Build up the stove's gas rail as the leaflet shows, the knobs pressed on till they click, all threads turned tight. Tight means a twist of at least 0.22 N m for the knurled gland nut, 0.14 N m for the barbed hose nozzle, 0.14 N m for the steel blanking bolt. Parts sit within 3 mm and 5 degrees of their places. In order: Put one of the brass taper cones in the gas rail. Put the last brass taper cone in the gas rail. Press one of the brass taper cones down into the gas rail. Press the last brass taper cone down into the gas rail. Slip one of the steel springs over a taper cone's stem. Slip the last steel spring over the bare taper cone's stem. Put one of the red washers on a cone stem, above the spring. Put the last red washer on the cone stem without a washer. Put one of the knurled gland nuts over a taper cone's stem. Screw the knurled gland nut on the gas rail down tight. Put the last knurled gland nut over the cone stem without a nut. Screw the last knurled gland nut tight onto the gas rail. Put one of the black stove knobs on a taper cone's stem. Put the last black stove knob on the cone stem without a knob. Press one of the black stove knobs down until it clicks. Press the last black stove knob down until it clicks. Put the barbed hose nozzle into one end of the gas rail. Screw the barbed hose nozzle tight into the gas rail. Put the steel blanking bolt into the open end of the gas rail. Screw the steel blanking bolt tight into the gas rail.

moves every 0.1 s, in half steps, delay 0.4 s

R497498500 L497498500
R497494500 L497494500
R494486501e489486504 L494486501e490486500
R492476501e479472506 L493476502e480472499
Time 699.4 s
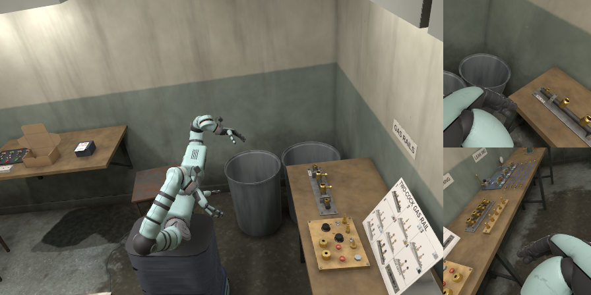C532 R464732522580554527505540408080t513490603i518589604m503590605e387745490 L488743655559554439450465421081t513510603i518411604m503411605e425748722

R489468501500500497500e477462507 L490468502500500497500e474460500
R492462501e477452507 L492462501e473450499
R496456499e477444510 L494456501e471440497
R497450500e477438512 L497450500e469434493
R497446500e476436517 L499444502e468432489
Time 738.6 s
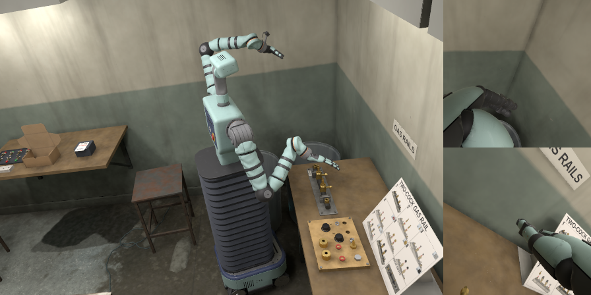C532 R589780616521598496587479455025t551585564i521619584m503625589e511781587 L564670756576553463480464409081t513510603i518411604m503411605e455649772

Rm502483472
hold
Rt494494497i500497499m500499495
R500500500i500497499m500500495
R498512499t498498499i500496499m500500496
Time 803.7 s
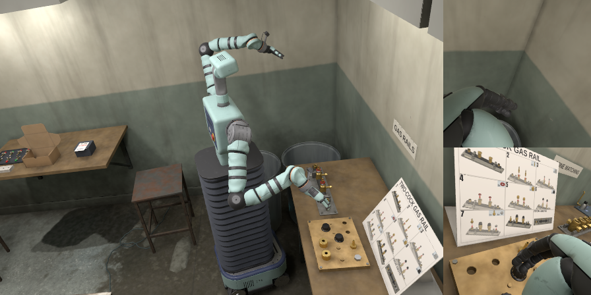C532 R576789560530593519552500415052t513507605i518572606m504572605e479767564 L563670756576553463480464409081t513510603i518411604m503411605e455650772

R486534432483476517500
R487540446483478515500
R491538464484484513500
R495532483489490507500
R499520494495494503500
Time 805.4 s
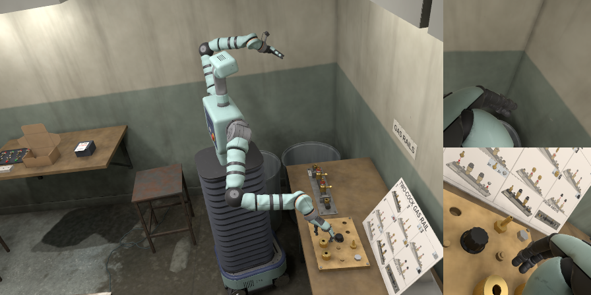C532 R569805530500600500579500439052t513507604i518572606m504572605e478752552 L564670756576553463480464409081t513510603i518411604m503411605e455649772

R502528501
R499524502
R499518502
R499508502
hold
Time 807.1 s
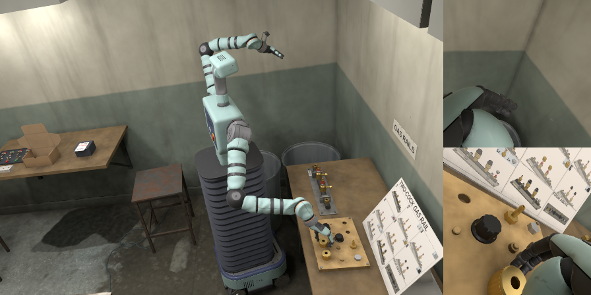C532 R569814530500600500579500439039t513513605i518565606m504565605e479756555 L564670756576553463480464409081t513510603i518411604m503411605e455650772

Rt502527493i499487496m500494498
Rt502521495i499489497m500495498
R500488503i499488497m500493498
R500474503t501519496i500487497
R502458510500496500500
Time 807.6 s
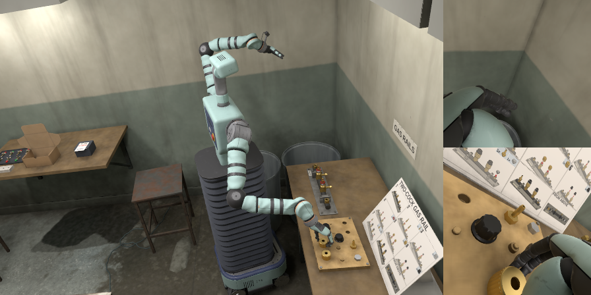C532 R569814530500600500579500439033t513515604i518561605m504561605e479756555 L564670756576553463480464409081t513510603i518411604m503411605e455650772

R504444524500490500500
R504438542500482500500t502522494i499486496m501492498
R511436563500472500500t502524493i499484496m501491498
R515442579500466500500t503527491i499482495m501490497
R516450588500466500500m500490497
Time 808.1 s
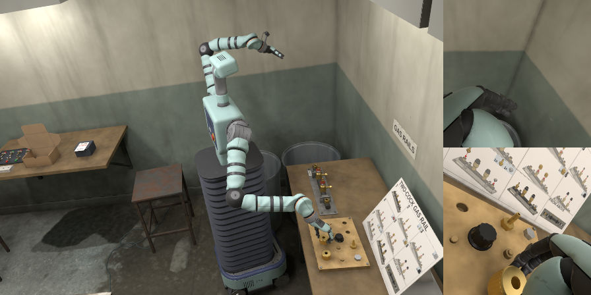C532 R570808531500600500580500441032t513516604i518561605m503561605e478754553 L564670756576553463480464409081t513510603i518411604m503411605e455650772

R517458594500466500500
R519464598502464501500t503526492
R519468600502464501500
R519472600501466498500
R519474600501466498500
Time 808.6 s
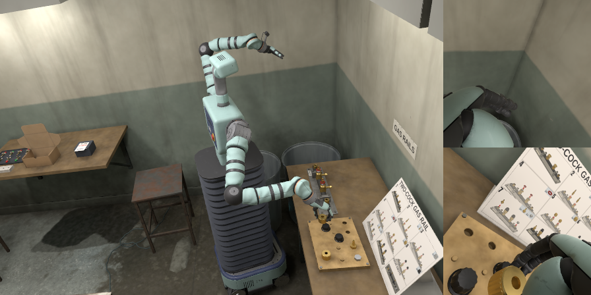C532 R573794550500600499593499464031t513517604i518561605m503561605e477746549 L563670756576553463480464409081t513510603i518411604m503411605e455649772

R518476602502466501500
R519480603502466501500
R520482602503466500500
R520484602503464500500
R519486603500464500500
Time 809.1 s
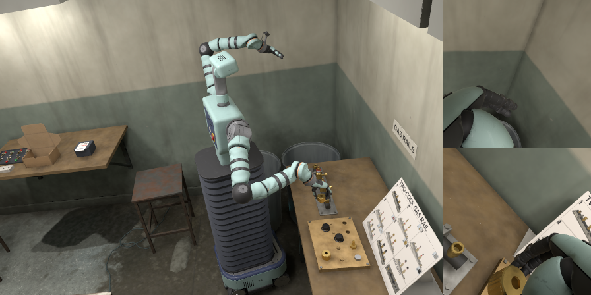C532 R578786577501600499600499496031t513517604i518561605m503561605e486743546 L564670756576553463480464409081t513510603i518411604m503411605e455649772

R518488602500464500500e574520524
R518490602503464500500e573526531
R519492598503464500500e572526535
R518494595501464498500
R518496592501464498500
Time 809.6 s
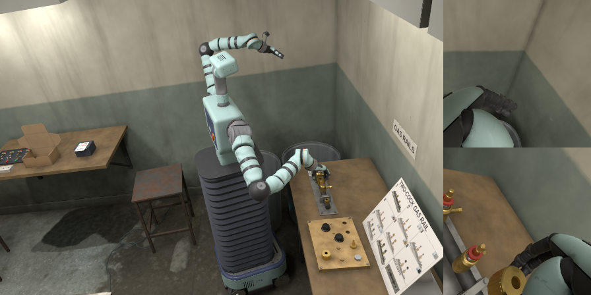C532 R583783605500600499596500529031t513517604i518561605m503561605e505743547 L564670756576553463480464409081t513510603i518411604m503411605e455649772

R515498587502466501500
R514502578502466501500
R511504568501466498500
R507506552501470498500
R503508531501478498500
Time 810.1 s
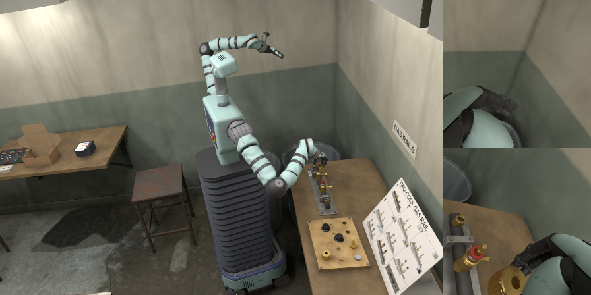C532 R588783631500600499581500559031t513517604i518561605m503561605e524750557 L564670756576553463480464409081t513510603i518411604m503411605e455649772

R500506513501476498500e506508512
R499500504500462500500e507498503
R497498500500440500500
R498498499500416500500e531482512
R498496499502402501500
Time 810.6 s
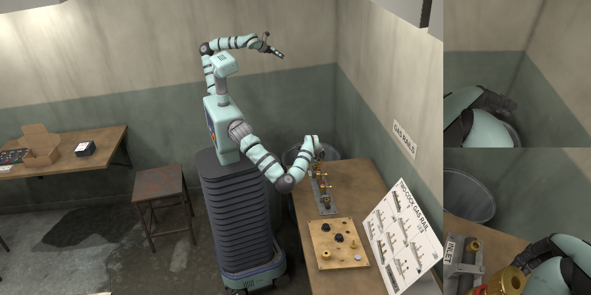C532 R590785645500600500562500578031t513517604i518561605m503561605e535754567 L564671756576553463480464409081t513510603i518411604m503411605e455649772

R497496500502398501500
R499496502500396500500
R497494500500396500500e562480560
R497494500500396500500
R497496500498396499500t501526492
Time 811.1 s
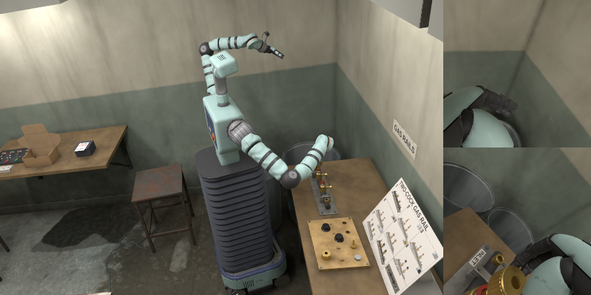C532 R590786645500600500495500600031t513517604i518561605m503561605e541751570 L564670756576553463480464409081t513510603i518411604m503411605e455649772

R497496497498396499500
R498496499498396499500
R500496500497396497500e547442556
R498496499497396497500e545428549
R498494496498396499500e536430545
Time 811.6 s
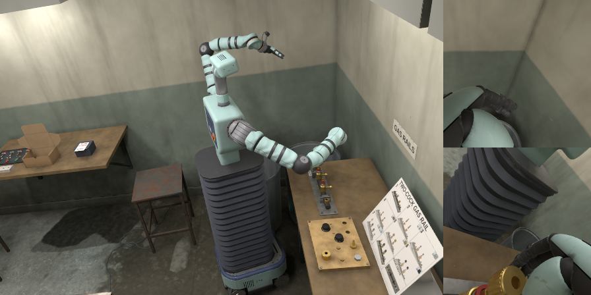C532 R590786645500600501414499551031t513517604i518561605m503561605e557744585 L564670756576553463480464409081t513510603i518411604m503411605e455649772

R500494497500396500500e526438541
R498496499498398499500e519444536
R498496499498398499500e514454527
R498496499500408500500e509468515
R498496499502430501500e505480507
